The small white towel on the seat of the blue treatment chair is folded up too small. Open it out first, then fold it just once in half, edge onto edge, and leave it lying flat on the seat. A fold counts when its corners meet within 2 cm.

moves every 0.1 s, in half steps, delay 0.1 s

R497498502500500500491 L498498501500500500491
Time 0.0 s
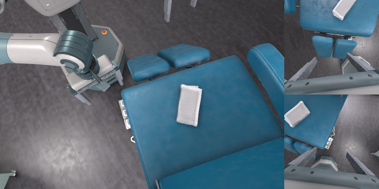C569 R457649311500600500416500445128e376594334 L533646401500600500416500445128e529590485

R489502497499498498500 L500506484499496498500
R476510490495494496482 L507520459497488495486
R462518482492488491500 L514538428495480491500
R451526475489486488488 L521552403494472490486
R445528471488484486500 L525560390491468489500e490512405
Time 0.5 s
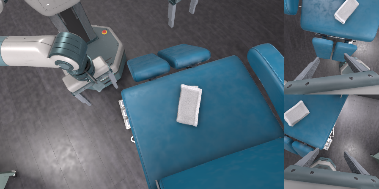C569 R451653308505600495420501440094e367595329 L536652388504600498424502435091e528592476

R443530472488482486487 L527562384490466487486e484514399
R440530471489482488500 L527562384489466485500e481518396
R441530473489482488487 L527564384489468485486e477526394
R440530471489482488500 L527564384489468485500e473534387
R442530470488482486487 L527564384489468485486e467538383
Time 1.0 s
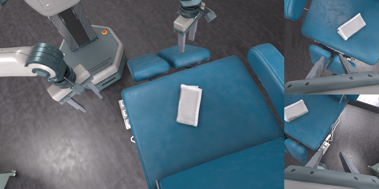C569 R439660301515598487429502430057e347600322 L542666363514599494442504419051e524595455

R442530470488482486500 L527564384489466485500e459544378
R443528472488482486487 L527564384489466485486e449546373
R444528474488482486500 L527564384489466485500e440554376
R447526475488482486495 L528564386489466485495e428564371
R447528475489484488500 L525568397490468487500e421574375
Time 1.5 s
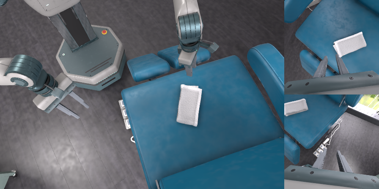C569 R429665296526595481438502421038e326606318 L548679341524597493462503408030e514605429

R447528475490484490500 L522572412491474489500
R450526476490486490500 L516572434492480491500
R456522479491488491500 L511570450492484491500
R469516485493492492500 L508554470496488493500
R483506494 L506532485497494495497
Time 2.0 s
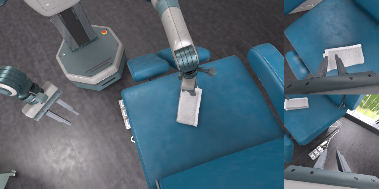C569 R419671290535591478446500416038e311612319 L551694326531595493477501403030e499620410

R493502499499498498500 L501510497499498498497
hold
hold
R501498502
hold
hold
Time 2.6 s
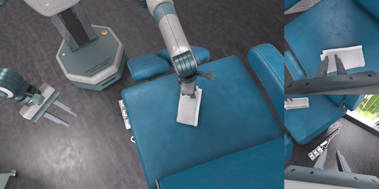C569 R418672290536591478447500415038e310612319 L551696325532595493478501402027e497622408

hold
hold
hold
R499496503 L499496507
R500494504 L499496510
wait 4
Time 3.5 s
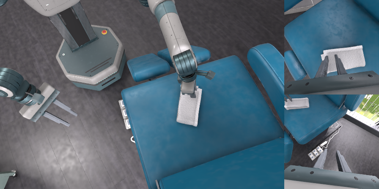C569 R418671290536591478447500415038e310612319 L551696326532595493478501402027e499621410

L501506511
L504516516
L505524518
R501498502 L504526511
L501516506
hold
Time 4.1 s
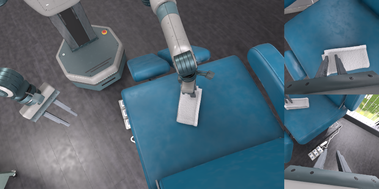C569 R418671290536591478447500415038e310612319 L552700328532595493478500402027e501623411

hold
hold
L497504504
L497508504500500500491
hold
L498504501500500500490
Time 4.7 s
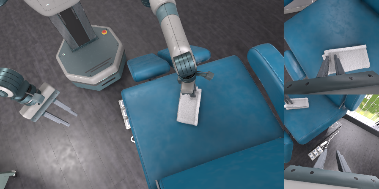C569 R418671290536591478447500415038e310612319 L552701328532595493478501402019e501624411

L497504499
L497504499498500501494
L497502499498500501494
L497502499
L497502499500500500500
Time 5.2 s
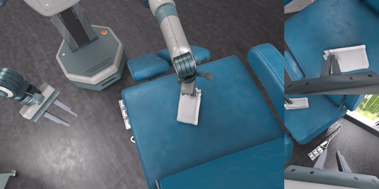C569 R418671290536591478447500415038e310612319 L552701327532595493478500402007e500624410

hold
hold
L497500504
L498486501
L496468497
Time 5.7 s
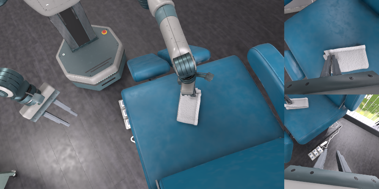C569 R418671290536591478447500415038e310612319 L552701327532595493478500402007e499624410

L495452496
L494448494
L497460499
hold
hold
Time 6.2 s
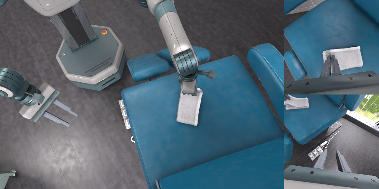C569 R418671290536591478447500415038e310612319 L552693325532595493478500402007e497621408

hold
L497498504
L491488500499502498500
L478470494497506495500e506470506
L460444486496510493500e512452516
L443420477494516490500e510434517
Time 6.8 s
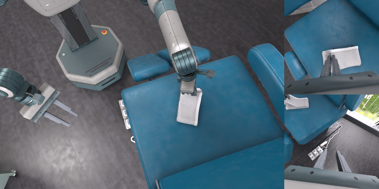C569 R418671290536591478447500415038e310612319 L549689324534594491475500403007e499616410

L430408468493520488500
L422408459492522486500
L414418452492524486500
L406432443491526484500
L402450436490528483500e464466477
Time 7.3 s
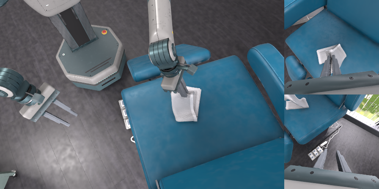C569 R418671290536591478447500415038e310613319 L533671314541589480460498408007e499602413

L400470428489530481500e457478469
L401492422490528483500e448494460
L407516419491526484500
L415540417492524486500
L427560419492522486500
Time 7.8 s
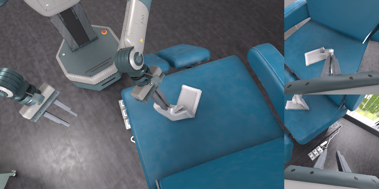C569 R418671290536591478447500415038e310612319 L512670297547582466443499418006e488601405

L435574422490520487500
L444580424491518489500e431574447
L450580432492516491500
L461574442496512493500
L470570455
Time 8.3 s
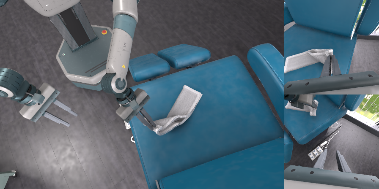C569 R418671290536591478447500415038e310612319 L500687281548576456433500426006e475615394

L479564463
L485552474
L492530486
hold
hold
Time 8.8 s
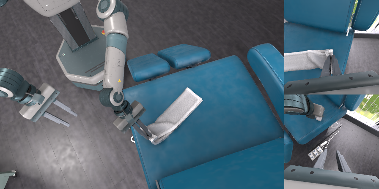C569 R418671290536591478447500415038e310612319 L497697275548576456432500427006e464628389

L498498505
hold
L497496502499500498524
L493490495
R505498502 L490478494500500500500
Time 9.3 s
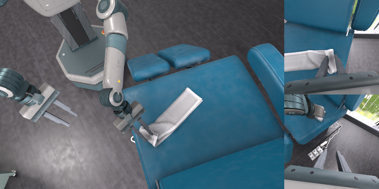C569 R418671290536591478447500415038e310612319 L496697274548575456432501427030e463628388

R512498498496502497500 L496458500501500502500
R530500492494504494500 L512440516503502505500
R556502482492508491500 L538432536504502507500
R583508472491510489500 L566440552507502508500e580444536
R604512465489510488500 L587462566508502509500e591456543
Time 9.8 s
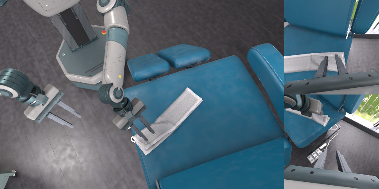C569 R426672287539588474444500417038e316614318 L501686278546578457431500427030e470620391

R613514460488510486500 L598482573509504509500e591468548
R616514458487512485500 L603492578509504509500
R618516457487512485500 L603496578508504509500
R618514457487512485500 L603496577508502509500
R618516457487510485500 L605496577508502509500
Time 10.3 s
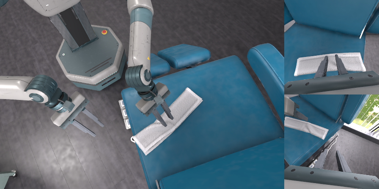C569 R451676278545581463438499422038e336618317 L522684293540583461429500429030e491614404

R618514457487512485500 L605496577509502509500e558506550
R618516457487512485500 L605498576509502509500e550508543
R618516457487512485500 L603500577509502509500e544512542
R613522460488510486497 L599506575508502507500e538518536
R603528463489508488500 L590516566507502508500
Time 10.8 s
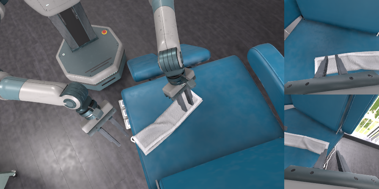C569 R476680268549573453431500427037e360625322 L545684309533588466428500430030e504614415

R592534467490508490495 L579528559506502506500
R582542470490508490500 L569538553505502504500
R574544472491506491500 L560542546504502503500
R566544474492506493500 L554542543504500503500
R551534481494504494500 L542532534504500503500
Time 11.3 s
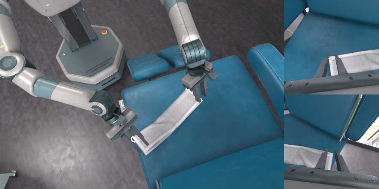C569 R494689262551567447428500431032e382634332 L561692319529590468427500432030e509621420

R529520491 L523520521
hold
R497498499 L497498504
hold
hold
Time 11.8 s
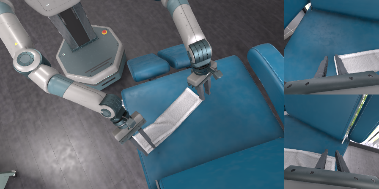C569 R498692260552566445427500431032e388636337 L564695322529591469427500432030e509623420

hold
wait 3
R493496504 L493496499
R490496503
L493494499
hold
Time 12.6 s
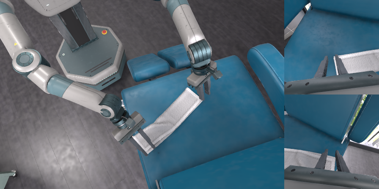C569 R498692260552565445427500432032e387636336 L564695322529591470427500432030e509623420

hold
hold
R484504504506508506500 L486504499
R472510507512516509500 L475508493
R470518508513516511500 L475516491
R476524507508512507500 L481516495
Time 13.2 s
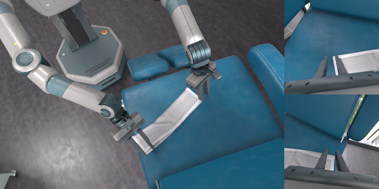C569 R495694260546570445423500436032e389635337 L561697320529591469427500432030e508624419

R484532504 L488518500
R493534504 L492518502
R495532503 L495520503
R497530504 L497518502
R495520503 L497512502
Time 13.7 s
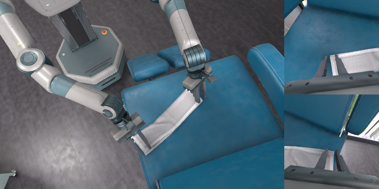C569 R494700261543572445421500438032e390639338 L560701320529591470427500431030e508626419

R495510503
R495500503500500500500
hold
R497500502500500500497
R497498502
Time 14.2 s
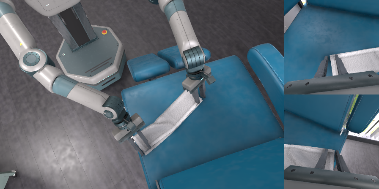C569 R494703261543572445421500438031e391640339 L560702320529591469427500432030e508627419

hold
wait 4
L499498503
hold
hold
hold
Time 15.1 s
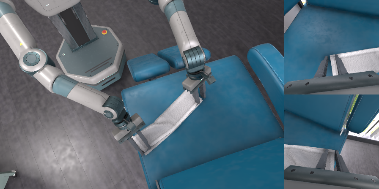C569 R494703261543572445421500438029e391640339 L560702320529591469427500432030e508627419

R495496503
R497494502500500500493 L497494502500500500492
R497494504 L494494501
R501496506500500500493 L492494498500500500492e486498487
R503496510 L491496496
R506496510500500500494 L490496494499500498494
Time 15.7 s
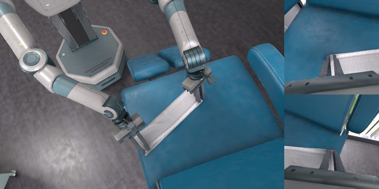C569 R494702261543572445421500438015e391640339 L560702319529591469427500432015e507626418

R506496510 L488498495
R506498510500500500495 L488498495500500500495
R506498510 L488496495500500500500
R503498510 L488496495
R502498508
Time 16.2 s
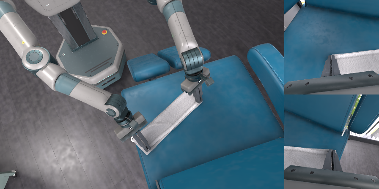C569 R496702262543572445421500438004e393640341 L558702318529591469427500432003e506626417

R498496505
hold
R496494505 L495494503
R491476509 L490476506
R490454515 L485454511
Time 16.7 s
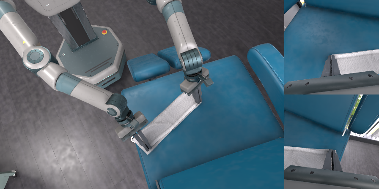C569 R497702263543572445421500438004e393639341 L557701317529591469427500432003e506625417

R486434519 L482434513
R485432522 L481432515
R488452516 L485450511
R493476508
hold
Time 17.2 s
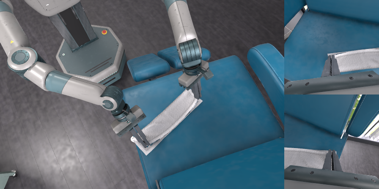C569 R495691266543572445421500438004e387632335 L554690320529591469427500432003e510617422

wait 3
L497496502
hold
L496496500
R499498503
hold
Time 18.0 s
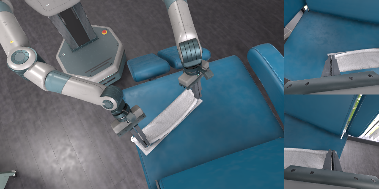C569 R495691266543572445421500438004e387632335 L554690319529591469427500432003e510617422

hold
R497498502
hold
R496484505501500502500 L502484499496504497500
R497460511504498503500 L509460492492510493500
R496428518505496504500 L521430484485516490500
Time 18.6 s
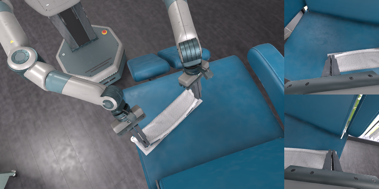C569 R495689266543572446422500438004e387631335 L555688319529590467426500433003e511617423

R495402524508494507500 L530404476476522486500e519468530
R493390529509492509500 L538390470472526483500
R494388533509490509500 L544388464471528482500
R494394538509490509500 L550392458471530482500
R493402541509492509500 L558398452471530482500
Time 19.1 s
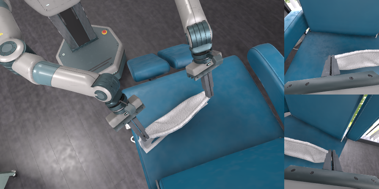C569 R494667272542578453425500434004e386617335 L563667312531579446414498448003e515611429

R494414542509494509500 L562410451472526483500
R495426540508494507500 L556424457475522484500
R496448530 L540446469481516487500
R495470516 L521470484
L506486494
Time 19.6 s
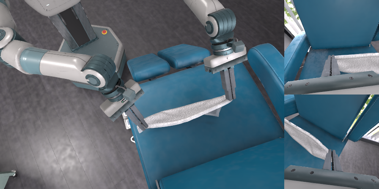C569 R494653279540582459428500431004e387609337 L575653303528566430407500463003e511614424

R497496502500498500500
hold
hold
hold
hold
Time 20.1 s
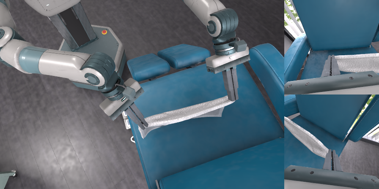C569 R494653279540582459428500430004e387608337 L575653303528566430407500462003e511614423

hold
R496498500 L492498507
hold
hold
hold
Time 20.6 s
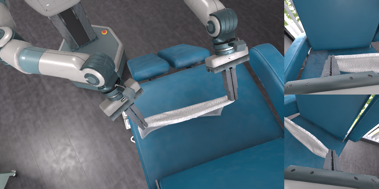C569 R494653279540582459428500430004e387608337 L575653303528566430407500462003e512614424

hold
hold
hold
hold
hold
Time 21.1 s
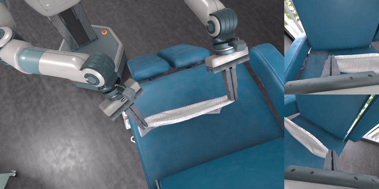C569 R494653279540582459428500430004e387608337 L575653303528566430407500462003e511614424

hold
hold
hold
hold
hold
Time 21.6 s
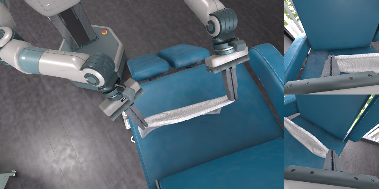C569 R494653279540582459428500430004e387608337 L575653303528566430407500462003e511614424

hold
hold
L495496503
hold
hold
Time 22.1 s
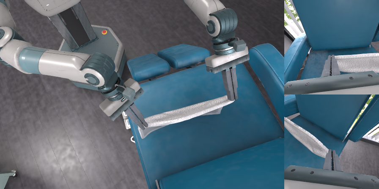C569 R494653279540582459428500430004e387608337 L575653303528566430407500462003e511614424

hold
hold
hold
hold
hold
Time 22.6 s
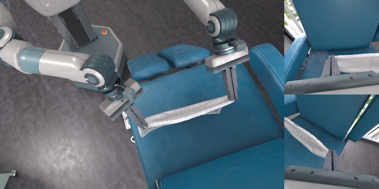C569 R494653279540582459428500430004e387608337 L575653303528566430407500462003e511614424

hold
hold
hold
hold
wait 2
R491518512496502497500 L489516518
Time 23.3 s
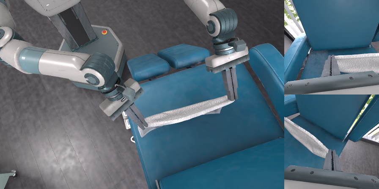C569 R494653279540582459428500430004e387608337 L575653303528566430407500462003e511614424

R488538523495502496500 L485536534499502498500
R482562538493502495500 L481560552e557512581
R481570547493502492500 L478570563498504501500
R479576553492502491500 L475576569498504501500
R477578554492502491500 L472578573501506502500
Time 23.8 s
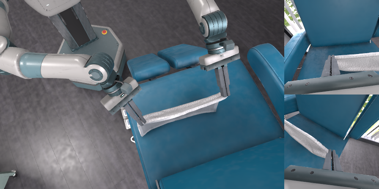C569 R491665286543578454427500432004e378614330 L572665313528565429407500463003e522615441

R477576554491502491500 L472578573
R477576554492502493500 L473574575500504500500
R479570553492504493500 L474570572498504501500
R478566551493504492500 L475566569
R482558549493502492500 L476560564500504500500e518520552
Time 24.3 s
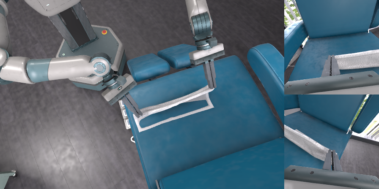C569 R487681298546572448425500434004e371622326 L567681328526564428406500466003e530620458

R482556545493502492500 L478554558500504500500
R481554543492502493500 L478550558500504500500
R481554543492504493500 L479550560500504500500
R483550544492502493500 L479548557
R485544538494502494500 L480542550500504500500
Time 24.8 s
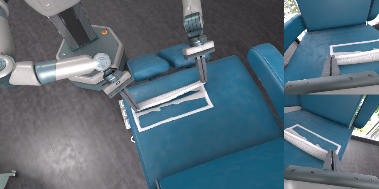C569 R484694307549566443424500435004e370631326 L563693341525564427405500468003e533625471

R490530526 L485528534
L492514518
R496502505
hold
hold
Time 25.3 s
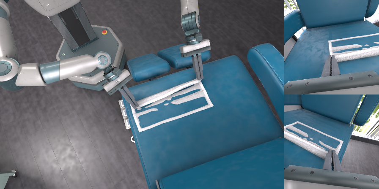C569 R482698311550565442424500435004e369635326 L561697345523564427405500469003e533627475

hold
hold
R500498500 L500496500
L502498499
R500498500
hold
